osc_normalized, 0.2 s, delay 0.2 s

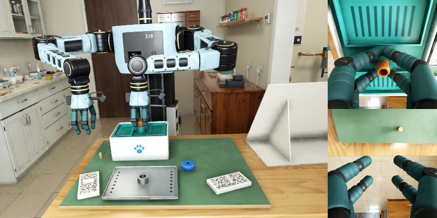R 480 -119 114, 0 -1 -100, 98 22 0, 32, tips 18 -24 131, 19 25 131, -19 23 131, -19 -24 131. L 428 78 114, 0 -2 -100, 98 20 0, 0, tips 19 7 129, 19 -6 129, -19 -10 130, -19 13 130. Base. Camera 1170 359 416, -93 -24 -29, -24 97 -4

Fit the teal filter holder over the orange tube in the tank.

[0.000, 0.000, 0.000, 0.000, 0.000, 0.000, 0.42, 0.000, 0.000, 0.000, 0.000, 0.000, 0.000, 0.000, 0.000, 0.000, 0.000, 0.000, 0.000, -0.003, -0.005, -0.032, 0.000, 0.000, 0.000, 1.00, 0.000, 0.000, 0.000, 0.000, 0.000, 0.000, 0.000, 0.000, 0.000, 0.000, 0.000, 0.000, 0.000, 0.000, 0.000]
